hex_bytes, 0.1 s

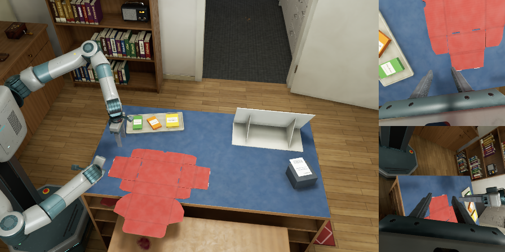R -450 1279 964, -15 68 71, 40 -62 68, 65. L -377 1331 1180, 0 100 0, -15 0 -99, 60. Base. Camera 1429, 0 72 70, 100 -1 0

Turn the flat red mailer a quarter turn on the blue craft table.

78B7A28559A773E78C83F800800800800800800887800800800
